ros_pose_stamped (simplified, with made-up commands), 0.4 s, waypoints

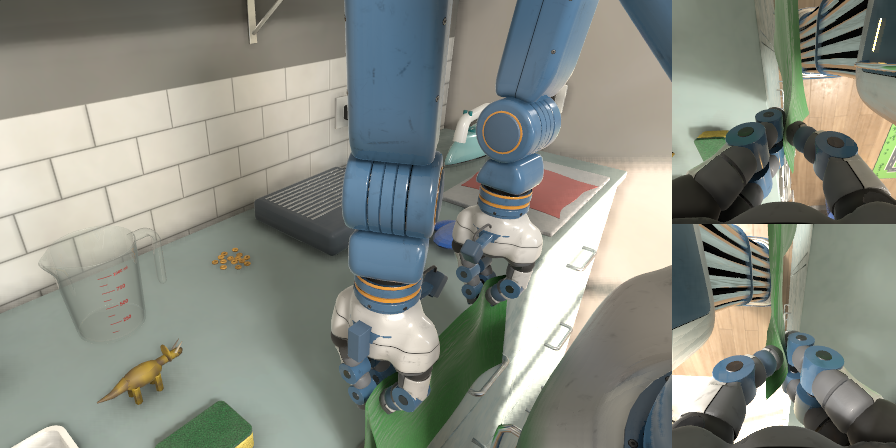R 305 -101 133, 0 0 -100, 100 0 0, 0, tips 0 -12 116, 17 7 119, -15 5 118. L 304 132 133, 0 -1 -100, -100 0 0, 0, tips 0 13 116, 17 -7 119, -15 -6 119. Camera 107 423 508, 59 -66 -48, -74 -67 1
right_pose: {position: {x: 0.3047, y: -0.1012, z: 0.1330}, orientation: {x: -0.706, y: -0.708, z: -0.001, w: 0.002}}
right_gripper: {position: 0.0000}
right_thumb: {thumb_x: 0.0000, thumb_y: -0.0120, thumb_z: 0.1165}
right_index: {index_x: 0.0168, index_y: 0.0072, index_z: 0.1193}
right_middle: {middle_x: -0.0154, middle_y: 0.0052, middle_z: 0.1184}
left_pose: {position: {x: 0.3041, y: 0.1316, z: 0.1327}, orientation: {x: 0.706, y: -0.708, z: 0.001, w: 0.003}}
left_gripper: {position: 0.0000}
left_thumb: {thumb_x: 0.0000, thumb_y: 0.0133, thumb_z: 0.1165}
left_index: {index_x: 0.0165, index_y: -0.0068, index_z: 0.1190}
left_middle: {middle_x: -0.0149, middle_y: -0.0060, middle_z: 0.1187}

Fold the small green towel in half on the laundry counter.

right_pose: {position: {x: 0.3645, y: -0.1033, z: 0.1081}, orientation: {x: -0.706, y: -0.708, z: 0.002, w: 0.000}}
right_thumb: {thumb_x: 0.0000, thumb_y: 0.0023, thumb_z: 0.1072}
right_index: {index_x: 0.0150, index_y: -0.0068, index_z: 0.1108}
right_middle: {middle_x: -0.0150, middle_y: -0.0063, middle_z: 0.1118}
left_pose: {position: {x: 0.3631, y: 0.1345, z: 0.1082}, orientation: {x: 0.706, y: -0.708, z: -0.006, w: 0.000}}
left_thumb: {thumb_x: 0.0000, thumb_y: -0.0006, thumb_z: 0.1073}
left_index: {index_x: 0.0149, index_y: 0.0039, index_z: 0.1127}
left_middle: {middle_x: -0.0155, middle_y: 0.0063, middle_z: 0.1111}
